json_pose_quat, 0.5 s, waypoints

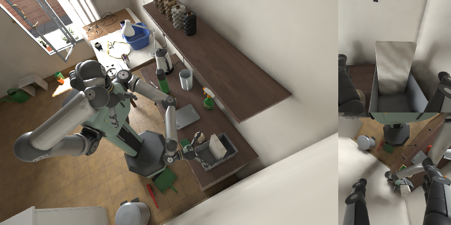R 329 -68 1435, 0 0 -100, 0 100 0, 126, tips 0 -75 145, 23 74 147, 0 74 147, -23 74 147. L 701 -11 1032, 83 55 -11, 55 -83 0, 126, tips 0 101 127, 23 -100 130, 0 -100 130, -23 -100 130. Camera 727 -301 1983, -30 42 -85, 93 33 -17
{"right": {"position": [0.329, -0.068, 1.435], "rotation": [0.001, 0.000, -1.000, 0.000], "gripper": 0.126, "thumb": [0.000, -0.075, 0.145], "index": [0.023, 0.074, 0.147], "middle": [0.000, 0.074, 0.147], "ring": [-0.023, 0.074, 0.147]}, "left": {"position": [0.701, -0.011, 1.032], "rotation": [0.193, -0.715, -0.213, -0.638], "gripper": 0.126, "thumb": [0.000, 0.101, 0.127], "index": [0.023, -0.100, 0.130], "middle": [0.000, -0.100, 0.130], "ring": [-0.023, -0.100, 0.130]}}

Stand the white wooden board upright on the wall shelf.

{"right": {"position": [0.330, -0.069, 1.434]}, "left": {"position": [0.743, 0.012, 1.012], "rotation": [0.245, -0.694, -0.274, -0.619], "thumb": [0.000, 0.081, 0.141], "index": [0.023, -0.082, 0.142], "middle": [0.000, -0.082, 0.142], "ring": [-0.023, -0.082, 0.142]}}
